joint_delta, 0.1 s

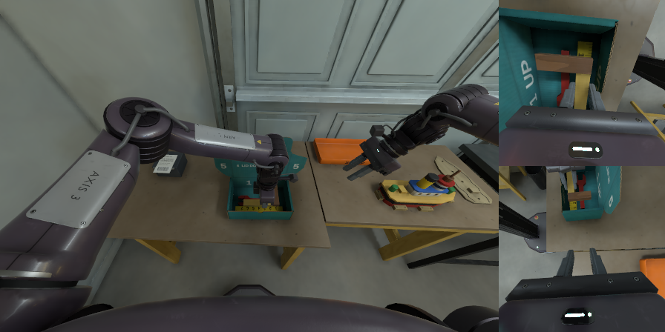R joints 120 69 -124 90 -72 38 -156, 484 -340 226, 1 50 -87, 100 -1 0, 30. L joints 97 -3 -117 80 -64 12 -97, 456 -61 81, -1 0 -100, -100 2 1, 25. Torso joints 815. Base. Head 0 49. Camera 134 -3 663, 66 0 -76, 0 -100 0

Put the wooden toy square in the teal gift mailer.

R501501500502500499501500 L465488476476526476493492 B500500500 E500499
